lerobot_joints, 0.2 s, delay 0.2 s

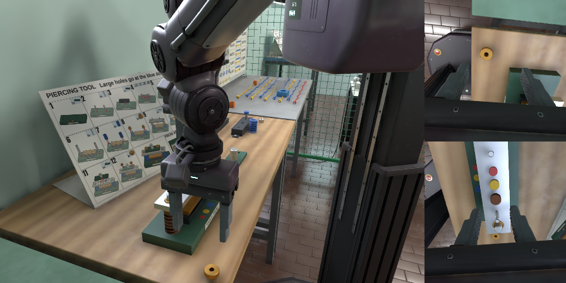R joints 99 15 -111 115 -70 0 129, 351 -18 168, 0 0 -100, 85 -52 0, 40. L joints 96 43 -124 119 -61 -10 41, 365 176 107, 0 0 -100, 85 -52 0, 72. Torso joints 815. Base. Camera 422 571 427, -17 -90 -39, -98 19 0
{"right_j1.pos": 98.9, "right_j2.pos": 15.3, "right_j3.pos": -111.2, "right_j4.pos": 114.5, "right_j5.pos": -69.5, "right_j6.pos": 0.0, "right_j7.pos": 129.3, "right_grip.pos": 36, "left_j1.pos": 96.2, "left_j2.pos": 43.3, "left_j3.pos": -124.2, "left_j4.pos": 119.2, "left_j5.pos": -61.2, "left_j6.pos": -10.1, "left_j7.pos": 40.5, "left_grip.pos": 65, "t1.pos": 814.6, "forward.pos": 0.0, "left.pos": 0.0, "turn_left.pos": 0.0}

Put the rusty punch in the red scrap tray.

{"right_j1.pos": 97.5, "right_j2.pos": 15.2, "right_j3.pos": -112.3, "right_j4.pos": 113.8, "right_j5.pos": -68.7, "right_j6.pos": -1.5, "right_j7.pos": 128.6, "right_grip.pos": 36, "left_j1.pos": 96.2, "left_j2.pos": 43.3, "left_j3.pos": -124.2, "left_j4.pos": 119.2, "left_j5.pos": -61.3, "left_j6.pos": -10.0, "left_j7.pos": 40.5, "left_grip.pos": 65, "t1.pos": 814.5, "forward.pos": -0.1, "left.pos": 0.0, "turn_left.pos": 0.0}
